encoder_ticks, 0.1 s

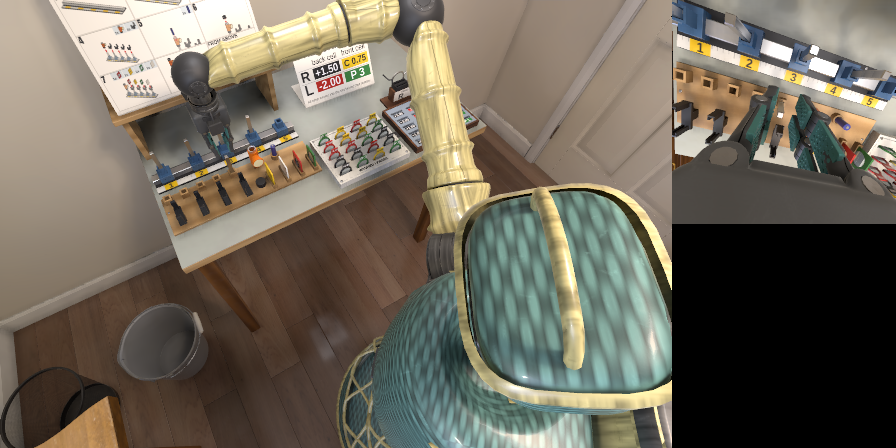R joints 145 56 40 105 109 82 -99, 707 -418 115, 10 -9 -99, -71 -70 -1, 25. Torso joints 407. Base. Camera 232 148 817, 14 -49 -86, -97 -26 -1
3696,2688,2509,3242,3283,2979,921,25,407,0,0,2048

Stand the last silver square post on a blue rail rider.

3692,2688,2506,3244,3280,2974,929,25,407,0,0,2048
